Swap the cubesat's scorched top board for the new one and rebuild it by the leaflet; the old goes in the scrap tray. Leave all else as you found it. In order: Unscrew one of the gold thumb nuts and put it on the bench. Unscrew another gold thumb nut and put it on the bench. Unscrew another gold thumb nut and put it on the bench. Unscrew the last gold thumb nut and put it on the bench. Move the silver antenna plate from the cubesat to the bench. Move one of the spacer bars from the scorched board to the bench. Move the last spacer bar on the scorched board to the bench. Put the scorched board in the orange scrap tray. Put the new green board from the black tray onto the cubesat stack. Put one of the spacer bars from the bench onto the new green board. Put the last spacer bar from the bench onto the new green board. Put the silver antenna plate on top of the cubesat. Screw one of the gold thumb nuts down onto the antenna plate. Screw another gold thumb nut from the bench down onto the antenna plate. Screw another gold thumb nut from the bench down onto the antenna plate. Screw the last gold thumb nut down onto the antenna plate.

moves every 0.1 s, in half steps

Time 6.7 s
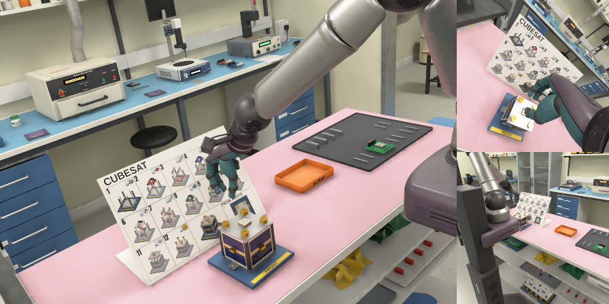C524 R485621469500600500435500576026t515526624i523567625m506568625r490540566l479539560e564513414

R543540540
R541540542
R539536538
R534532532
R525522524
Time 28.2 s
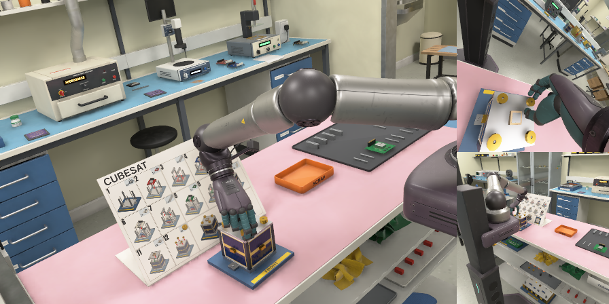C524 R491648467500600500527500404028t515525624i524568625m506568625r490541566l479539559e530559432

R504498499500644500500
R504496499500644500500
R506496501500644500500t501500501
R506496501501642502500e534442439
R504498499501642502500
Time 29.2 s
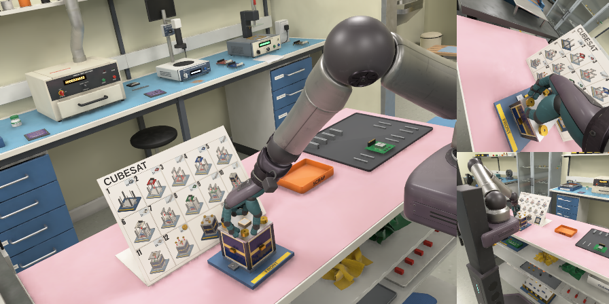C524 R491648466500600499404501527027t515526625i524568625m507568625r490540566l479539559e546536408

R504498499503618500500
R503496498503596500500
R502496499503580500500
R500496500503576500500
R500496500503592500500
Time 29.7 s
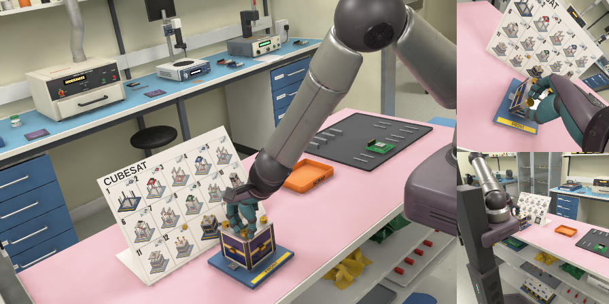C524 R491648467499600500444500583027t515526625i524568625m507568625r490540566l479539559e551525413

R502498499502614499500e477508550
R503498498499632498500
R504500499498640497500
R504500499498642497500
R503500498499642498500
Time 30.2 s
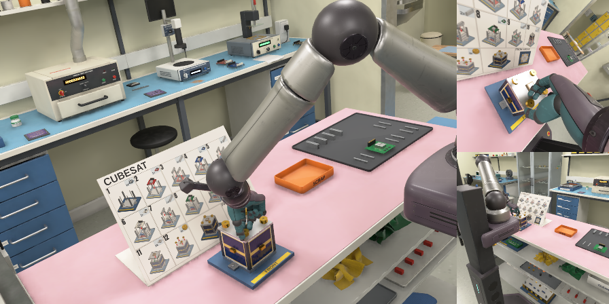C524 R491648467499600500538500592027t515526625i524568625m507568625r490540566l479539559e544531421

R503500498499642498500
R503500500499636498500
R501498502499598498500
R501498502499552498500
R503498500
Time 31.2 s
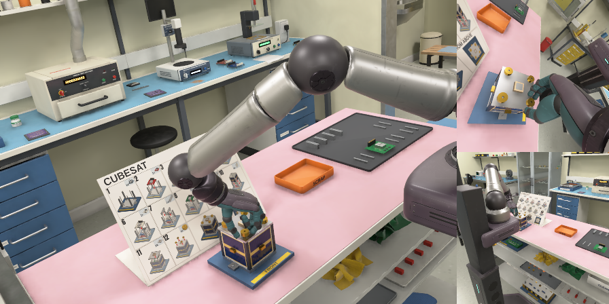C524 R491648466500600500591500541022t515529625i524566625m507566625r490540566l479539559e535545431

Rt500506500i500496500m500495500
R504498499500496500500t500505500i500496500m500495500
R504498499500496500500t500500499i500496500m500495500
R504498499500492500500i500496500m500500499
R503498500500484500500t500500499i500495500m500501499
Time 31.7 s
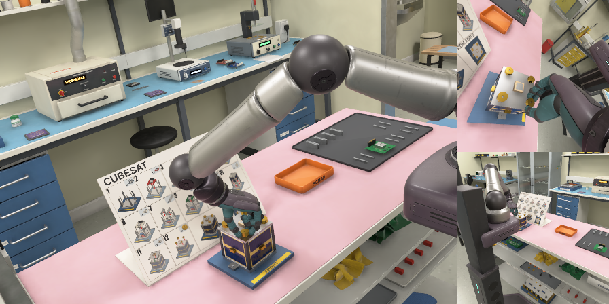C524 R491648466501600500590499544016t515530624i524561625m507561625r490540566l479539559e535544430

R502498499500472500500t500507499i500499500m500497499
R502498499500450500500t501516496i499496498m499492498r500500498l500500498e516474478
R504498499501426502500t502519494i498494497m499490497r500500497
R504498499500396503500l501500497
R506498501500372500500t500517494m500491496r500500497
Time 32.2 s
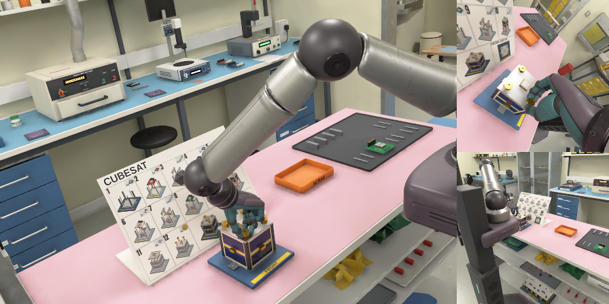C524 R491648466500600500557500582011t517533624i523560625m506560625r490540563l479539557e539538425

R506496501500358500500t500518494i499493498m500491496r500500497l501501498
R504496502502352499500t500520493i499492498m500490496l500500498
R504496502501352502500t500523491i499491497m500489495r500500497l500500498e548446474
R504498502501354502500t500524491l500500498
R506498501500362500500r500501497l500501498
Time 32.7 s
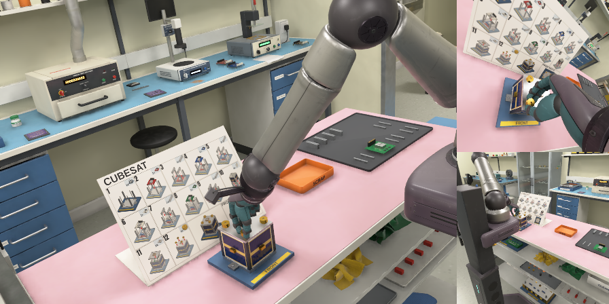C524 R491648466500600500453500589011t516533624i524558625m506559625r490540559l479540554e550525418

R507500500499372498500r500501497l500501498e507536420
R506498501500374500500e486554435
R504498502498366501500
R502496503500358503500t499522491i498490496m499488494r500501499l500501499e450552530
R501498504500352503500
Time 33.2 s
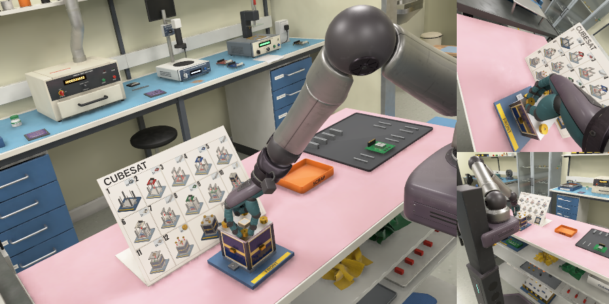C524 R491648466501600500400501509010t516535624i524560625m506560625r490542557l478541552e547532411

R501498504500352503500e444546585
R501496504498352501500r500501499
R501496504498352501500
R500498503498352501500e456562578
R500498503497352500500
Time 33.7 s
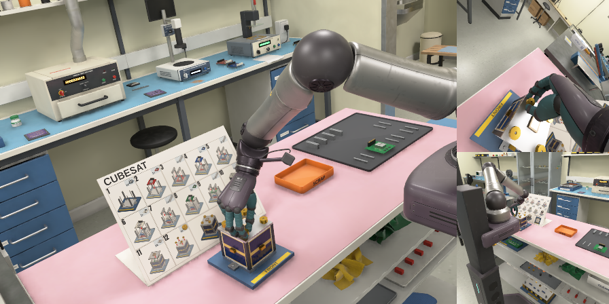C524 R491648467500600501447501415010t516534624i524559624m505560625r490543556l478542551e536542428

R501498502497352500500
R501498502497352500500t499522491
R501498502497352500500
R500498500500352500500e479572496
R500498500500352500500
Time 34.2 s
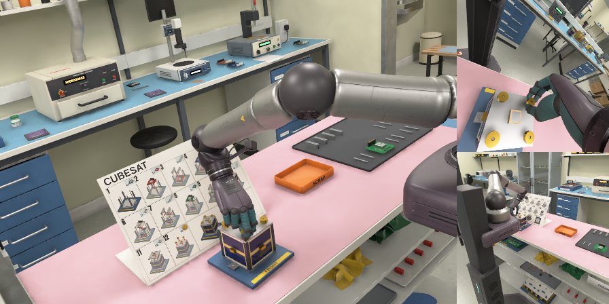C524 R491648467500600500552500415010t515534624i524559624m505560625r490543556l478542551e530556434

R502498499500352500500
R502498499500352500500t499520493i498493498m501488495
R503498498502352499500t500522491i498491497m501487494
R503496498502352499500e523512390
R503494498502352499500i498492497
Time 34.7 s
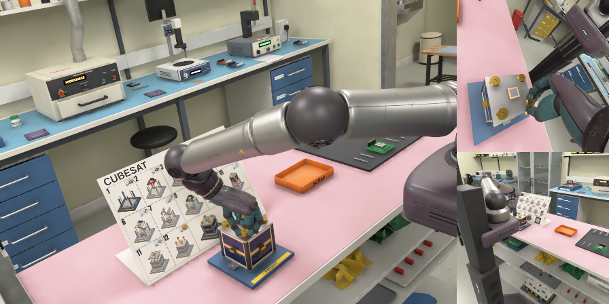C524 R491648466500600500600500508011t514533624i524558624m507560625r490543556l478542551e531563419

R503492498500352500500e554508355
R503490498502378499500e556518368
R504490499503424500500e540522410
R503494500
hold
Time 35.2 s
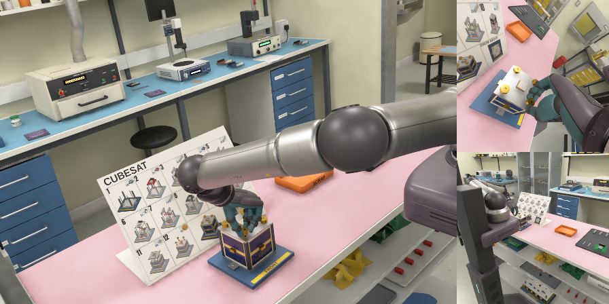C524 R491647466501600500574499568011t514534624i524559625m507560625r490543556l478542551e540565397

hold
Rt500519493i498493498m498488495
R503496500t500516495i498495499m499490496
R503486500
R503474500m500489495
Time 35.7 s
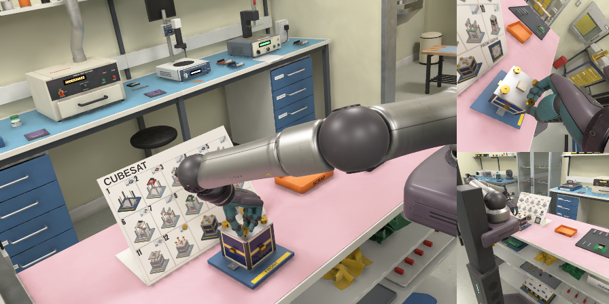C524 R491646466500600500574499568012t514533624i523559625m507560625r490543556l478542551e540565397

R503464500t501516495
R506458501500504500500
R519464508500520500500
R534472519500542500500
R558486534500572500500
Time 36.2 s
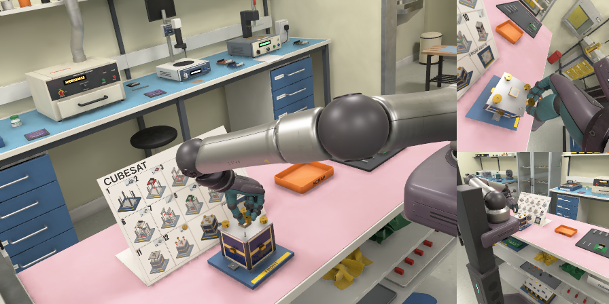C524 R494639468500600500583500556012t514533624i523559625m507560625r490543556l478542551e540561398

R576498545500598500500
R591506552500616500500t501517494i499494497
R598510554500624500500t502520493i499493497m499488494
R598510554500626500500t502522492i499492497m499486493
R598512554498628501500t502523491e472498593
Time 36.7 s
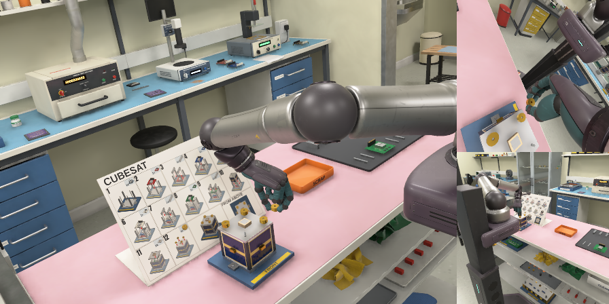C524 R513641479500600501596500473011t514534624i524559625m507560625r490543556l478542551e534560414

R590522550498628501500i498492497e479480606
R582538546498626501500e483484610
R566560535497626500500
R556580528499626498500
R547592522500626500500
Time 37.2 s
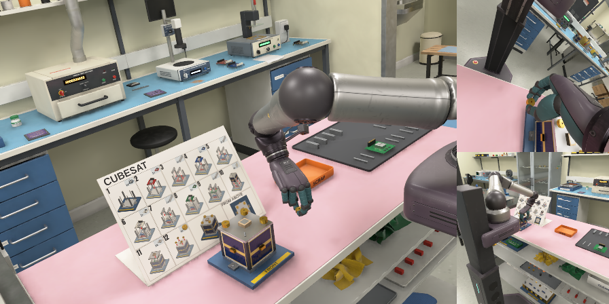C524 R528652488501600500534500406011t515534624i524559625m507560625r490543556l478542551e530559436

R544596522500626500500
R540594520501618502500e498530577
R536588518501606502500e499536566
R527572512501576502500
R519558508500548500500
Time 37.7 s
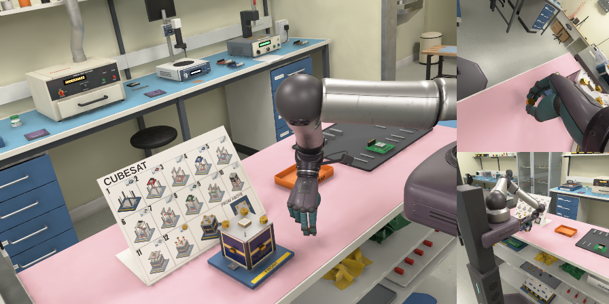C524 R535671492500600500459500409011t515534624i524559625m507560625r490543556l478542551e529565451

R510542503501524502500t503522492m499485493
R507534502t502519494i499493498m499487494
Rt502515495i499495498m499489494
R503508500
hold
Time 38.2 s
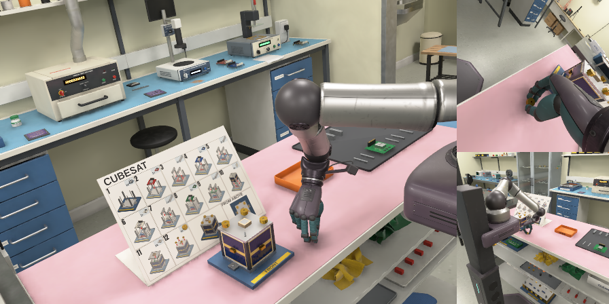C524 R536677492500600500452500412011t516533624i524560625m506559624r490543556l478542551e529569454

Rt500518494i498493498m499488495
Rt501520493i498492498m499487494
Rt501522491i498491497
Rt500511497i499495499m500493497
R502502499500498500500t500499500i500500499m501500500
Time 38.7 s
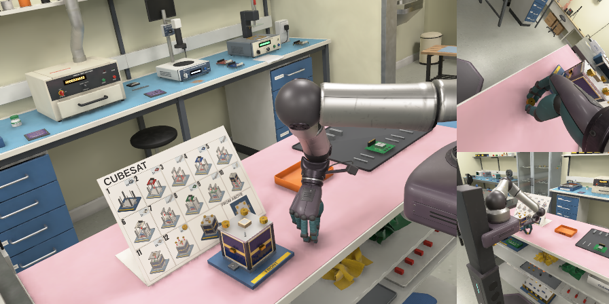C524 R536677492500600500452500412011t516534624i524560625m505559625r490543556l478542551e529569454

Rt500497500i500502500m501502500
Rt500496500i500505500m501504500
R503496500500500500500t499493500i500508500m500507500r500499502l500499501
R503486500t499492500i500508500m500508500r500497503l500500503
R503474500500506500500t499491500i500505500r500498506l500499504
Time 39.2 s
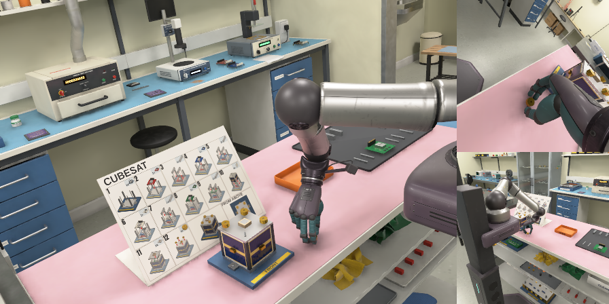C524 R535676492500600500452500412027t515526624i524568625m506568625r490541558l478541553e529568454

R500462500500514500500t500497500i500501500m500502500r500499504
R494454499500536500500t500501500r500500503l501498505
R489446498500562500500i500499501r500500502l501498503e508442481
R483440498500590500500r500500502l501499503e513426470
R479434498501608502500r500500502l500500502e519414456
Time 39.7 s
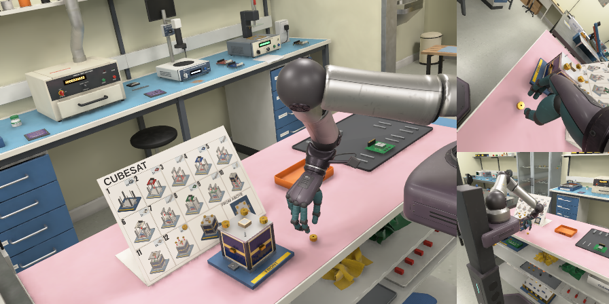C524 R533665492501600500422501438028t515525624i524568626m506569625r490540563l479539558e530558450

R476432498500618503500m500500501r500500502e526402441
R478432497500620503500r500500502l500500501e534402425
R478432497500622500500r500500502e545396404
R478432497500622500500e557398390
R476432498500622500500e571400384
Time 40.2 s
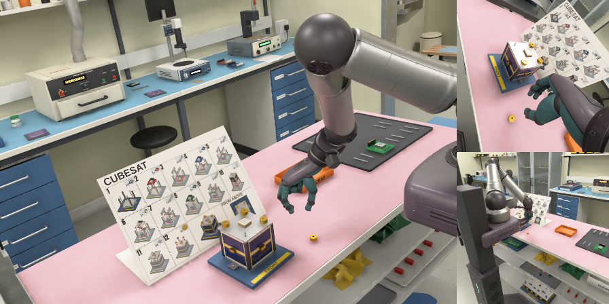C524 R527651492500600500403500523028t515525624i524568626m506569626r490540566l478539560e538537434

R473436498500622500500e581406392
R466444498502624499500
R458456497502624499500
R449468498503624500500
R439480498503622500500
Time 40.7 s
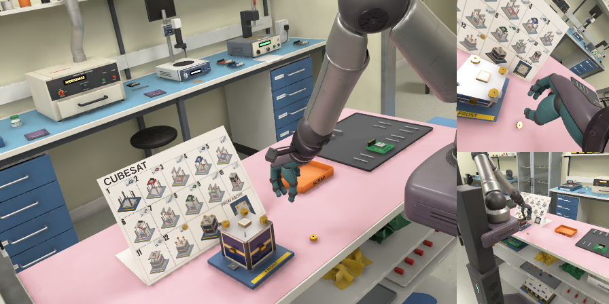C524 R519641492499600500459500591028t515526624i524568626m506569626r490540566l479539560e554520419

R432490496502622499500
R428496494500622497500
R427500492500622497500
R425502494499622498500
R426502495499622498500e424594552
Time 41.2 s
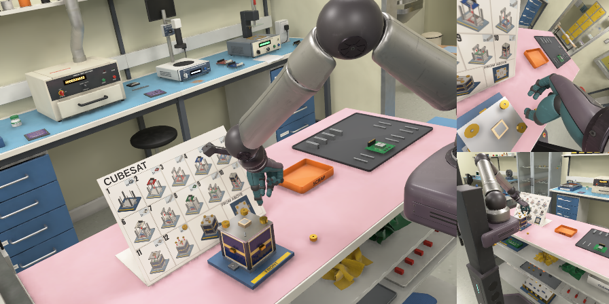C524 R503640491499600501548500588028t515526624i524568626m506569626r490540566l479539560e546529421

R428502497499620498500
R437502500499606498500
R452502499499582498500
R470500500498552501500
R486500501498526501500
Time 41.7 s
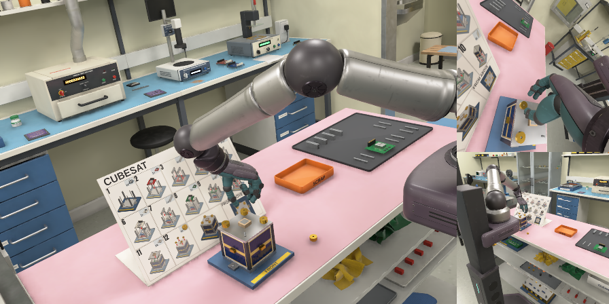C524 R492641490500600501591499541028t515526624i524568626m506569626r490540566l479539560e534546434

hold
hold
R503498500500500500500
R503498500
R503500500500504500500
R503510500500524500500
